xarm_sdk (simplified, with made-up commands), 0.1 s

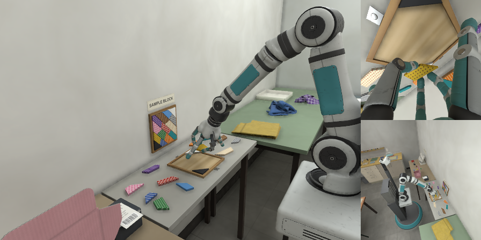R 580 -80 71, 48 -7 -88, 84 -25 48, 30, tips 0 -23 147, 108 -35 133, 14 19 147, -14 19 147, -108 -36 134. Base. Camera 48 778 542, 57 -76 -32, -81 -59 -4
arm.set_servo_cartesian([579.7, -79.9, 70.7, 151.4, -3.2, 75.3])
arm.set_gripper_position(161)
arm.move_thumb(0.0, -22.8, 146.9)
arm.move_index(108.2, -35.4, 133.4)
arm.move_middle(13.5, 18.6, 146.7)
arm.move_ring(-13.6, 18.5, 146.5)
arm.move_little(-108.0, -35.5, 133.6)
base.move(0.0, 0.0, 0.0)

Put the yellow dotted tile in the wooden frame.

arm.set_servo_cartesian([563.9, -34.5, 60.2, 162.3, -8.2, 62.7])
arm.set_gripper_position(80)
arm.move_thumb(0.0, -18.7, 144.7)
arm.move_index(108.4, -35.6, 133.4)
arm.move_middle(12.0, 16.2, 145.4)
arm.move_ring(-12.5, 15.7, 145.5)
arm.move_little(-107.5, -35.5, 134.2)
base.move(-0.2, 0.2, 0.0)
